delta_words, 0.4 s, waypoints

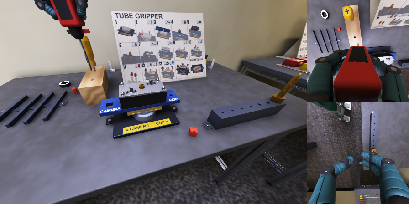R 330 -42 137, 1 100 -1, -24 1 97, 17, tips 0 -18 146, 12 16 146, -12 16 146. L -195 -19 318, 0 100 0, 99 -1 12, 36, tips 0 26 145, 12 -26 146, -12 -27 146. Base. Head 0 38. Camera 233, 0 61 79, 100 0 0

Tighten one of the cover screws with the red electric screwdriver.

R right 0 tipaway 0 close 1t500500500i500499500m500500500 L right 77 up 24 near 75 cw 40 close 14t500470487i500525492m500525492 B500500500
